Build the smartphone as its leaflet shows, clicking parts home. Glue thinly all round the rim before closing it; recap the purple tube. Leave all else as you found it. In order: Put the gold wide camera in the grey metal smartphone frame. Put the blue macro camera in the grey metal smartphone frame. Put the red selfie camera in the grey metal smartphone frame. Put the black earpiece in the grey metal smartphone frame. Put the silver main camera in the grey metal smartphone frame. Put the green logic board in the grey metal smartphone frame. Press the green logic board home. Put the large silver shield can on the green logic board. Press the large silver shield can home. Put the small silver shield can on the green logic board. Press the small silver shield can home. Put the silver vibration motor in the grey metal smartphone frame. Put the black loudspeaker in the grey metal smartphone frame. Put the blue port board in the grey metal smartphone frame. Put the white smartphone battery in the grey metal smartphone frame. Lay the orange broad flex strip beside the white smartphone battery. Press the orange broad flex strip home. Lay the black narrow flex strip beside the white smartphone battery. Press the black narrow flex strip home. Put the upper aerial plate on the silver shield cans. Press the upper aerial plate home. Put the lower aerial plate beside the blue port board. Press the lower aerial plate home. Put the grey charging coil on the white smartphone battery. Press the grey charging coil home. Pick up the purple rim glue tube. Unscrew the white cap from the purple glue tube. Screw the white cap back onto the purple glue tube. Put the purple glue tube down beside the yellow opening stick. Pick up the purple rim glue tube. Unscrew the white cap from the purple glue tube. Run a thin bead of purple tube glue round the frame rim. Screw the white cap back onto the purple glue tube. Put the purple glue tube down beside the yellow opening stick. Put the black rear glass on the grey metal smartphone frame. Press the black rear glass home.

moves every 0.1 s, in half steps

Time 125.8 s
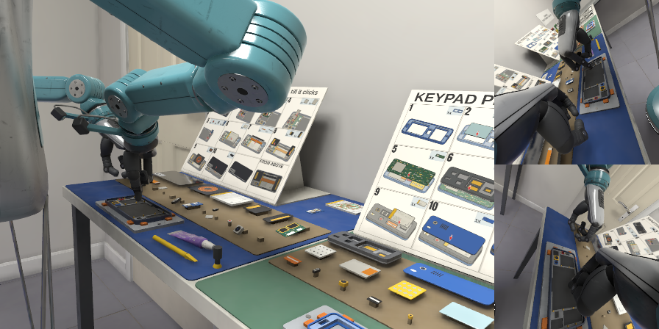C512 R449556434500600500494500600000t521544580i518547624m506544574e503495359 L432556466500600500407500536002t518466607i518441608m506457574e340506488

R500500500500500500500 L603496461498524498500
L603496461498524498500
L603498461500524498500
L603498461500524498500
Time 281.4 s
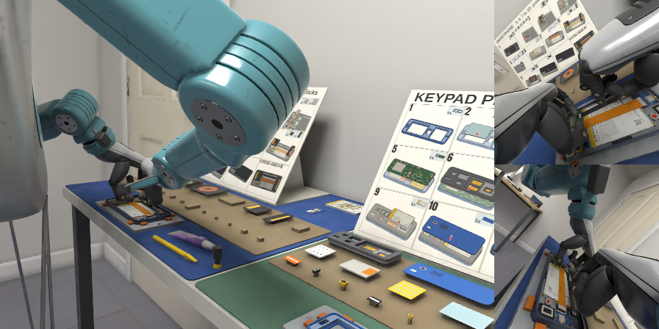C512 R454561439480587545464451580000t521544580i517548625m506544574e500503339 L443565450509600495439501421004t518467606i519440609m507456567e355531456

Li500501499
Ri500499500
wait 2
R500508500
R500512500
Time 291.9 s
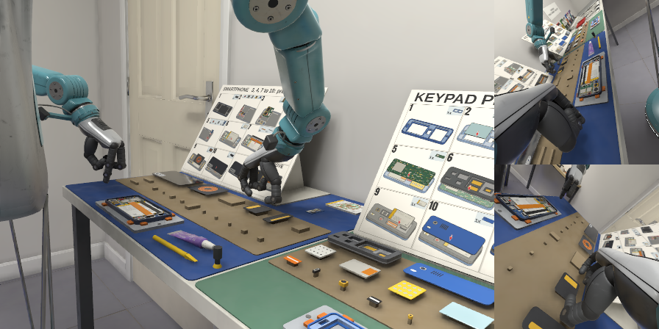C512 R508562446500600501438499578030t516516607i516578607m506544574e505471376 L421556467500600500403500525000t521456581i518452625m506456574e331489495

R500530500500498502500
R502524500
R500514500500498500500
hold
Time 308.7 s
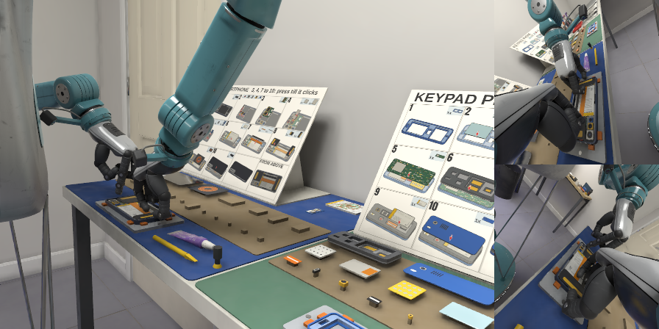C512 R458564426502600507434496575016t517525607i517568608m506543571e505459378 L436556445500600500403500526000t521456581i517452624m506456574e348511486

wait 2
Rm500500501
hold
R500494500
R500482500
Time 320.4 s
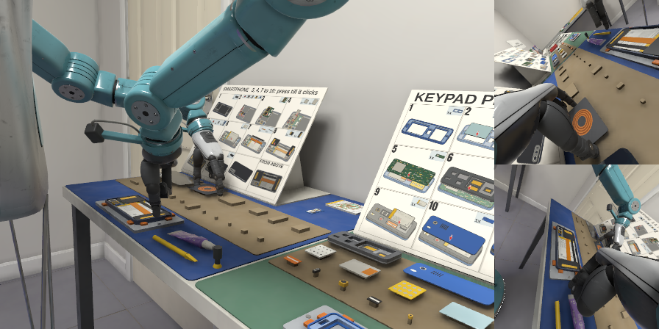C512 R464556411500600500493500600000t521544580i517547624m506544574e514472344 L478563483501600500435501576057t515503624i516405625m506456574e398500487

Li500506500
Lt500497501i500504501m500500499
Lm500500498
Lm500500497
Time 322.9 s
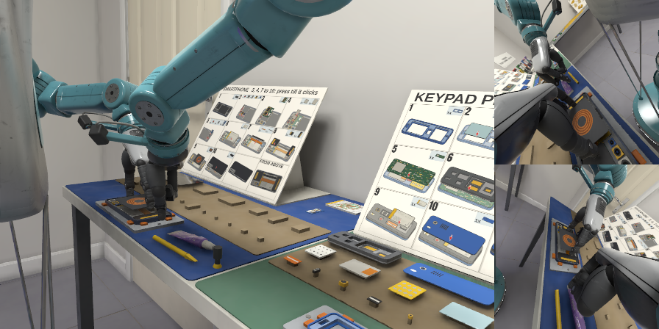C512 R467556407500600500494500600000t521544580i517547624m506544574e514473337 L449559436500600500436500577056t515502625i515406626m506456571e372511488

hold
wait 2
L500504500498504500500
L500508498496506502500
hold
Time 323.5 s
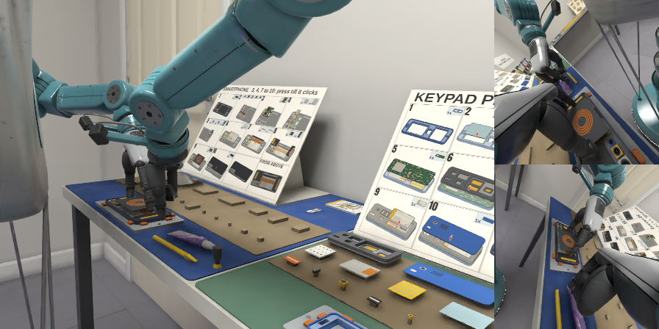C512 R467556407500600500494500600000t521544580i517547624m506544574e514473337 L449559436499600498438501578056t515502625i515406626m506456571e372511488

L500502500
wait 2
Lt500498500i500501500
Lt500499500i500501500
Lt500501500i500499500
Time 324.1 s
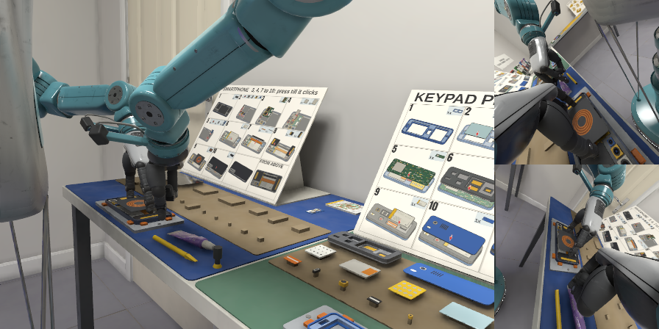C512 R467556407500600500494500600000t521544580i517547624m506544574e514473337 L449560436499600498438501579056t515502624i515406626m506456571e372511488

Lt500502500i500498500
Lt500503500i500497500
Li500497500
Lm500500502
Li500498500m500500503
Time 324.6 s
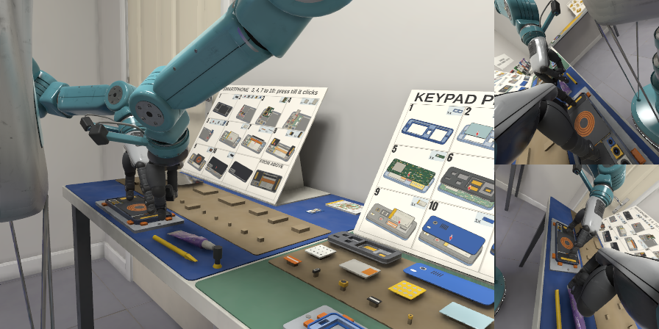C512 R467556407500600500494500600000t521544580i517547624m506544574e514473337 L449560436499600498438501579062t515506624i515402625m506456571e372511488

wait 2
Lm500500501
hold
L500494500
L500482500e503488510
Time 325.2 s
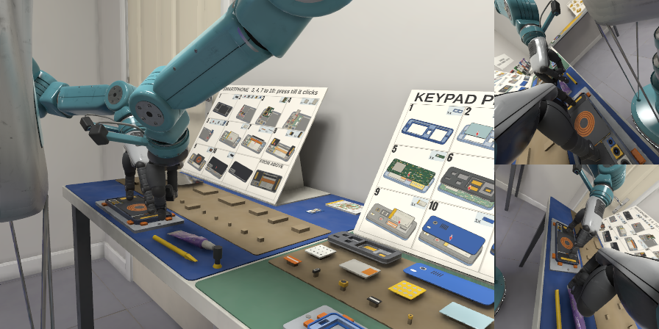C512 R467556407500600500494500600000t521544580i517547624m506544574e514473337 L449559436499600498438501579063t515506624i515400625m506456574e372511488

L500472500
L500470500
L500476500
hold
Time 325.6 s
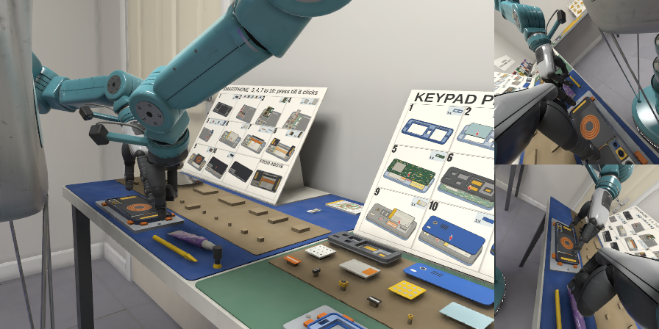C512 R467556407500600500494500600000t521544580i517547624m506544574e514473337 L449554436499600498438501579063t515506624i515400625m506456574e373508490

hold
hold
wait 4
L491498507500494500500
L482498516500486500500
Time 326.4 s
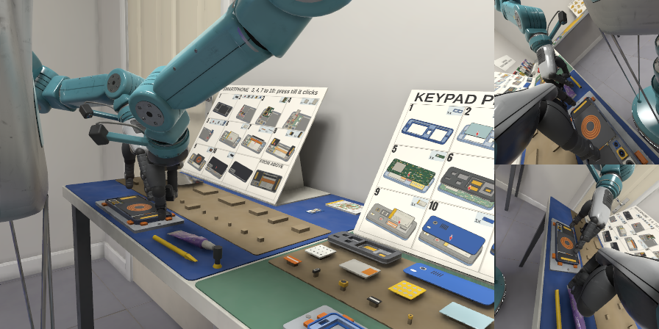C512 R467556407500600500494500600000t521544580i517547624m506544574e514473337 L448553436499600498437501578063t515506624i515400625m506456574e372508491

L472498525500478500500
R498500502 L467498530500472500500
R490500517500498500500 L463498534502468500500
R480500536500496500500 L460498536502466500500
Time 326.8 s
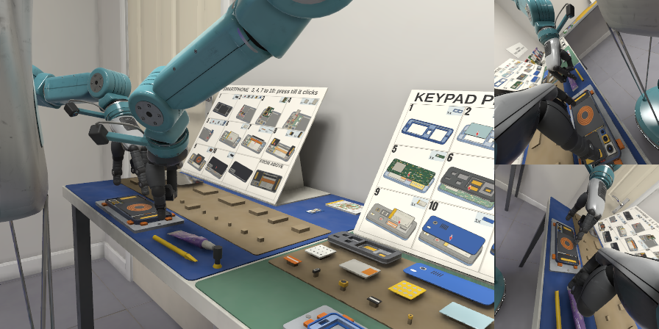C512 R466556408500600500493500600000t521544580i517547624m506544574e514473338 L442553442499600499424501564063t515506624i515400625m506456574e361506493

R468498558500494500500 L458498539502466500500
R458496575500492500500e490506596 L458500539502466500500
R452496583500490500500e483502606 L460498538502466500500
R453496585500492500500e476502601 L460498536500466500500
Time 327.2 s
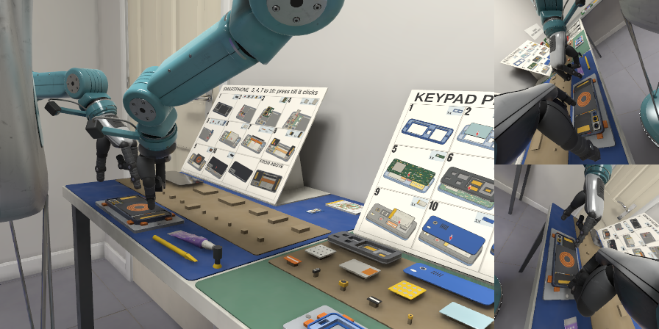C512 R458556422500600500488500599000t521544580i517547624m506544574e511474356 L433552450500600500410500544063t515506624i515400625m506456574e347502493

R456498575500492500500e473504585 L465500532500470500500
R464500558502494500500e475504565 L471506527502474500500
R479512534502496500500e482510538 L482518518502484500500
R492522517e490518515 L491526507
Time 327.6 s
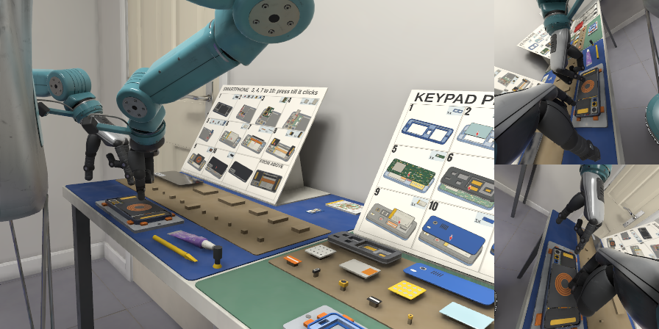C512 R450556435500600500484500599000t521544580i517547624m506544574e506475371 L427554456500600500404500526063t515506624i515400625m506456574e338499493

R499524506e494520503 L498520502
R500518502e496516498
R500514498
R500514498
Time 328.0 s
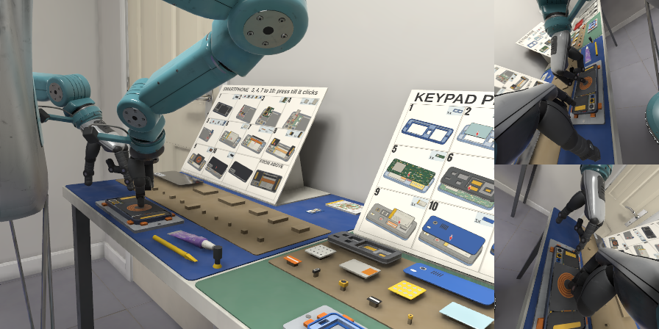C512 R450560436500600500483500599000t521544580i517546624m506544574e505478371 L427556456500600500403500526063t515506624i515400625m506456574e338499492

R500518498
R500518498
L500500500
R499514494
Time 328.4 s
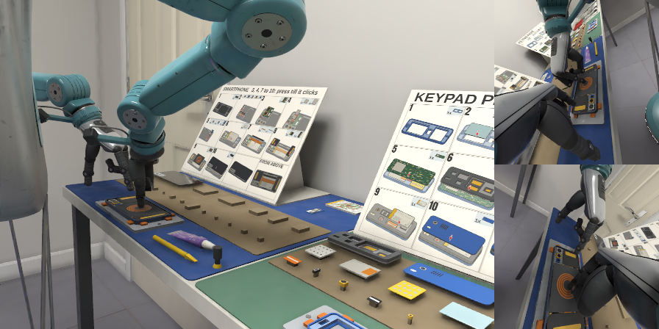C512 R450560436500600501483499599000t521544580i518544623m506544574e505479371 L426556456500600500404500526063t515506624i515400625m506456574e338499492

R501500492
R501484492
R507472487i499504501
R513470474500502500500i500502501
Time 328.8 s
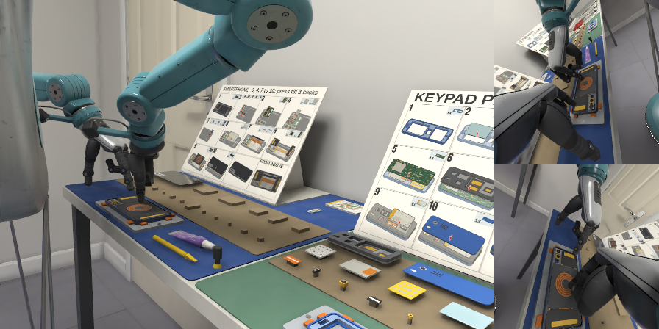C512 R451557434500600500484500599000t521544580i517547624m506544574e506477370 L426556456500600500404500526063t515506624i515400625m506456574e338499492

R529484447500506500500i500501500
R540498423500510500500e528492421
R547504413498510500500
R546504417498510500500i500499500
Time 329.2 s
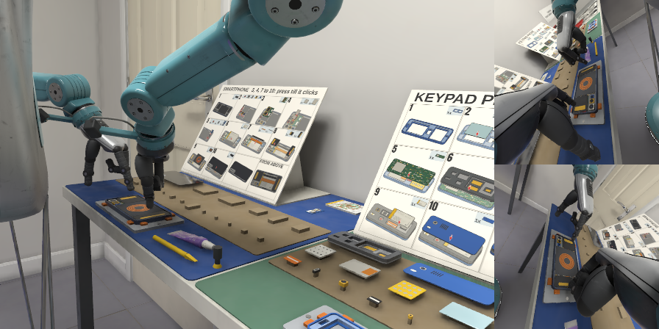C512 R459556419500600500490500599000t521544580i517548624m506544574e512475355 L427556456500600500404500526063t515506624i515400625m506456574e338499492

R533504434500508500500i500498500
R521504456i500499500
R512502479500502500500i500501500
hold
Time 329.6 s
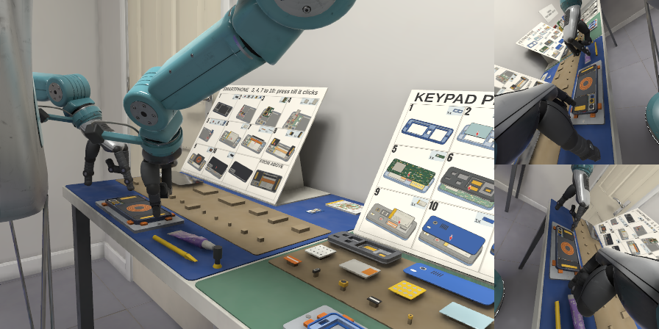C512 R464556411500600501493499600000t521544580i517547624m506544574e513475342 L426556456500600500404500526063t515506624i515400625m506456574e338499492

R500500498
Ri500502501
R500500500i500502501
hold
hold
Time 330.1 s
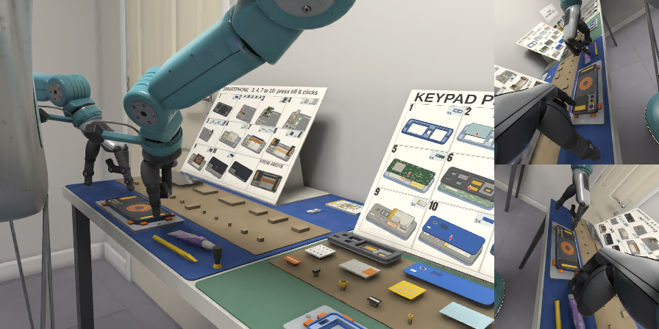C512 R464556411500600500493500600000t521544580i518548625m506544574e513475341 L427556456500600500404500526065t515507624i515399625m506456574e338499492

hold
Lt500502500i500498500
Lt500504499i500496499
Lt500505499i500495499
Lt500505499i500496499
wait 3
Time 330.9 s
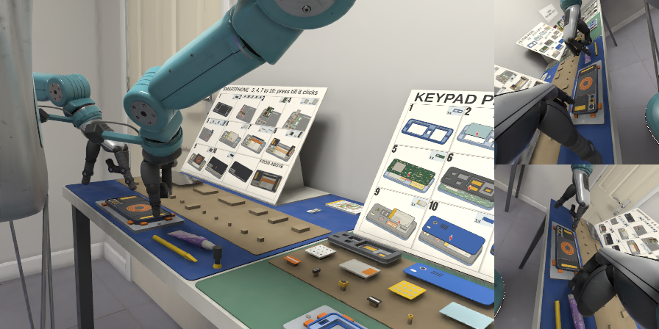C512 R464556411500600500493500600000t521544580i518548625m506544574e513475342 L427556456500600500404500526072t515513623i515396624m506456574e338499492

hold
Rt500500502i499503501
Rt499498518i497517504
Rt497481538i497538503
Rt495458541i498546500
Rt496448525i500541496
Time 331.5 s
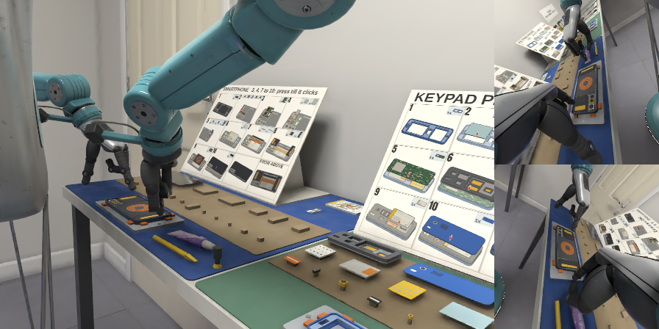C512 R464556411500600500493500600018t518528617i515578629m506544574e513475342 L427556456500600500404500526072t515513623i515396624m506456574e338499492

Rt498463507i501527495
Rt499481498
Rt499492498i500507498
Rt500495499
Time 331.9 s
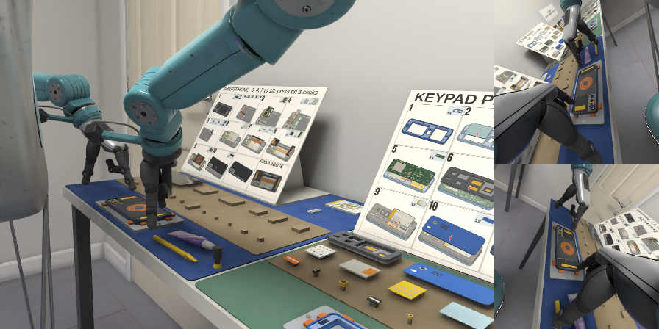C512 R464556411500600500493500600068t515490624i516603625m506544574e513475342 L427556456500600500404500526072t515513623i515396624m506456574e338499492

hold
B500496500
B498483500
B496468500
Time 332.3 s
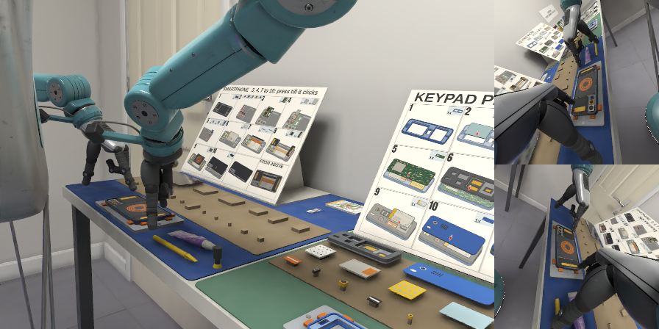C512 R465556409500600500493500600072t515487623i515605624m506544574e515475339 L428556455500600500404500526072t515513623i515396624m506456574e339499490

R503500494500500500500 B495456500
B496453500
B496460501
B497474501
